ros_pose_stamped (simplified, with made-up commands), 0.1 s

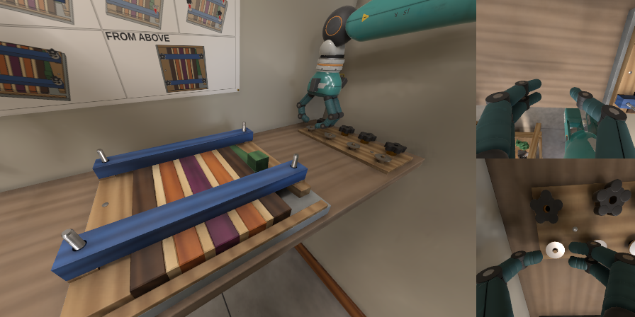R 538 -420 28, 1 1 -100, -99 -11 -1, 35, tips 0 -27 130, 12 26 131, -12 25 130. L 362 276 131, 1 -1 -100, 10 -99 1, 44, tips 0 31 145, 12 -30 147, -12 -30 146. Base. Head -22 33. Camera 191 -33 210, 78 -31 -55, -37 -93 0
right_pose: {position: {x: 0.5381, y: -0.4202, z: 0.0279}, orientation: {x: -0.745, y: 0.668, z: -0.001, w: 0.007}}
right_gripper: {position: 0.0352}
right_thumb: {thumb_x: 0.0000, thumb_y: -0.0267, thumb_z: 0.1295}
right_index: {index_x: 0.0115, index_y: 0.0258, index_z: 0.1307}
right_middle: {middle_x: -0.0115, middle_y: 0.0254, middle_z: 0.1303}
left_pose: {position: {x: 0.3625, y: 0.2757, z: 0.1313}, orientation: {x: 0.999, y: 0.051, z: 0.004, w: 0.004}}
left_gripper: {position: 0.0439}
left_thumb: {thumb_x: 0.0000, thumb_y: 0.0310, thumb_z: 0.1454}
left_index: {index_x: 0.0115, index_y: -0.0300, index_z: 0.1466}
left_middle: {middle_x: -0.0115, middle_y: -0.0301, middle_z: 0.1464}
base: {forward: 0.0000, left: 0.0000, turn_left: 0.000}
head: {pan: -0.382, tilt: 0.580}

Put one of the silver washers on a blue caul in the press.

right_pose: {position: {x: 0.5381, y: -0.4202, z: 0.0169}, orientation: {x: -0.745, y: 0.667, z: -0.001, w: 0.007}}
right_thumb: {thumb_x: 0.0000, thumb_y: -0.0270, thumb_z: 0.1294}
right_index: {index_x: 0.0115, index_y: 0.0255, index_z: 0.1301}
right_middle: {middle_x: -0.0115, middle_y: 0.0257, middle_z: 0.1304}
left_pose: {position: {x: 0.3625, y: 0.2758, z: 0.1313}, orientation: {x: 0.999, y: 0.051, z: 0.004, w: 0.004}}
left_gripper: {position: 0.0440}
left_thumb: {thumb_x: 0.0000, thumb_y: 0.0311, thumb_z: 0.1453}
left_index: {index_x: 0.0115, index_y: -0.0296, index_z: 0.1466}
left_middle: {middle_x: -0.0115, middle_y: -0.0297, middle_z: 0.1464}
base: {forward: 0.0000, left: 0.0001, turn_left: 0.000}
